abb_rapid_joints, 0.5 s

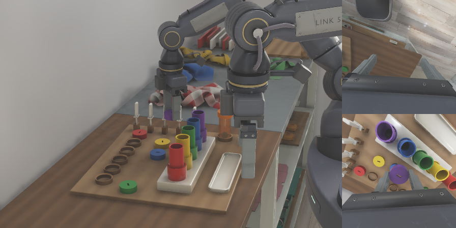R joints -4 36 -4 83 -20 63 -18, 536 -234 154, 1 0 -100, -47 88 0, 46. L joints 10 -1 -3 91 -20 85 -12, 361 381 325, 0 0 -100, 0 100 0, 110. Torso joints 586. Base. Camera 415 1267 758, 8 -92 -37, -100 -7 -2
T_ROB_R: MoveAbsJ [-3.9,35.9,-4.0,82.7,-20.0,62.7,-18.0], vmax, fine, tool0;
T_ROB_R: g_MoveTo 46.0;
T_ROB_L: MoveAbsJ [10.0,-0.9,-2.9,91.4,-19.6,85.3,-12.0], vmax, fine, tool0;
T_ROB_L: g_MoveTo 110.0;
Set_torso [586.2];
Set_base [0.0,0.0,0.0];

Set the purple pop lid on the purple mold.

T_ROB_R: MoveAbsJ [2.1,24.2,-5.7,96.3,-20.8,58.4,-24.5], vmax, fine, tool0;
T_ROB_R: g_MoveTo 41.2;
T_ROB_L: MoveAbsJ [10.0,-0.8,-2.9,91.3,-19.6,85.2,-11.9], vmax, fine, tool0;
Set_base [0.1,0.2,0.0];
